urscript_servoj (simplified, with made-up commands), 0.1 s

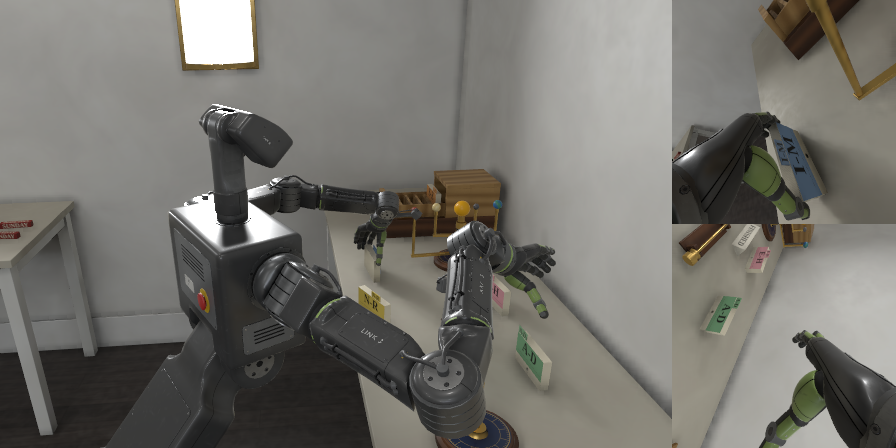R joints 52 84 -31 127 54 -68 -12, 472 -408 286, 48 -61 -63, 79 62 1, 96, tips 15 -37 106, 21 130 107, 4 130 108, -13 131 104, -31 125 84. L joints 84 29 -93 63 56 -98 100, 598 302 66, -16 2 -99, -37 -93 4, 96, tips 15 20 119, 21 -117 117, 4 -115 120, -12 -111 120, -28 -108 99. Torso joints 360. Base. Camera -359 -947 803, 51 78 -37, 83 -55 -1
right: servoj([0.9011, 1.4730, -0.5465, 2.2247, 0.9408, -1.1924, -0.2080])
right: rq_move(0)
right: set_thumb([0.015, -0.037, 0.106])
right: set_index([0.021, 0.130, 0.107])
right: set_middle([0.004, 0.130, 0.108])
right: set_ring([-0.013, 0.131, 0.104])
right: set_little([-0.031, 0.125, 0.084])
left: servoj([1.4612, 0.5088, -1.6179, 1.1070, 0.9731, -1.7078, 1.7439])
left: rq_move(0)
left: set_thumb([0.015, 0.020, 0.119])
left: set_index([0.021, -0.117, 0.117])
left: set_middle([0.004, -0.115, 0.120])
left: set_ring([-0.012, -0.111, 0.120])
left: set_little([-0.028, -0.108, 0.099])
set_torso([0.360])
set_base([0.000, 0.000, 0.0000])

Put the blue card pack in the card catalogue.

right: servoj([0.9015, 1.4718, -0.5465, 2.2242, 0.9406, -1.1933, -0.2086])
right: set_little([-0.031, 0.125, 0.083])
left: servoj([1.4616, 0.5073, -1.6187, 1.1043, 0.9722, -1.7081, 1.7424])
left: set_thumb([0.015, 0.004, 0.123])
left: set_index([0.021, -0.105, 0.122])
left: set_middle([0.005, -0.106, 0.123])
left: set_ring([-0.012, -0.109, 0.121])
left: set_little([-0.028, -0.107, 0.101])
set_base([0.000, 0.000, 0.0001])
